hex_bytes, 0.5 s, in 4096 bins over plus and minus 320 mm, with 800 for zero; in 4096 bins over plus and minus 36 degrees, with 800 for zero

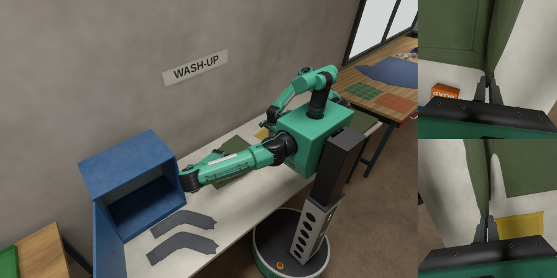R 336 1101 1252, 0 100 0, -59 0 80, 4. L -28 1206 994, 0 100 -1, 58 0 -81, 8. Base. Camera 1326, -5 65 75, 100 8 0

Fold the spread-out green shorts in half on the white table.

80388978B800800800FC67FF7787C7800800800F4C800800800
